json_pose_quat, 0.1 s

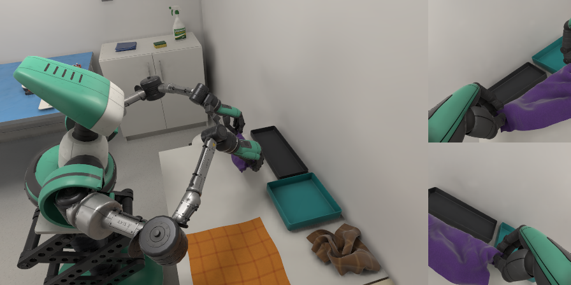R 651 -126 135, 13 11 -98, 99 -8 12, 0, tips 17 47 120, 20 60 126, 4 53 123, -13 51 122, -27 53 110. L 653 58 136, 12 -14 -98, -99 5 -13, 0, tips 17 -47 121, 21 -60 127, 4 -54 125, -13 -50 122, -28 -53 109. Base. Camera 391 -791 802, 15 77 -63, 97 -24 -5
{"right": {"position": [0.651, -0.126, 0.135], "rotation": [0.003, 0.729, 0.679, 0.088], "gripper": 0.000, "thumb": [0.017, 0.047, 0.120], "index": [0.020, 0.060, 0.126], "middle": [0.004, 0.053, 0.123], "ring": [-0.013, 0.051, 0.122], "little": [-0.027, 0.053, 0.110]}, "left": {"position": [0.653, 0.058, 0.136], "rotation": [0.002, 0.683, -0.725, 0.093], "gripper": 0.000, "thumb": [0.017, -0.047, 0.121], "index": [0.021, -0.060, 0.127], "middle": [0.004, -0.054, 0.125], "ring": [-0.013, -0.050, 0.122], "little": [-0.028, -0.053, 0.109]}, "base": [0.000, 0.000, 0.000]}

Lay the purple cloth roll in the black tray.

{"right": {"position": [0.681, -0.117, 0.137], "rotation": [0.014, 0.724, 0.682, 0.101], "thumb": [0.019, 0.063, 0.112], "index": [0.020, 0.042, 0.119], "middle": [0.004, 0.049, 0.121], "ring": [-0.013, 0.052, 0.122], "little": [-0.027, 0.054, 0.110]}, "left": {"position": [0.683, 0.067, 0.137], "rotation": [-0.010, 0.683, -0.723, 0.103], "thumb": [0.018, -0.064, 0.113], "index": [0.020, -0.040, 0.119], "middle": [0.004, -0.049, 0.122]}}
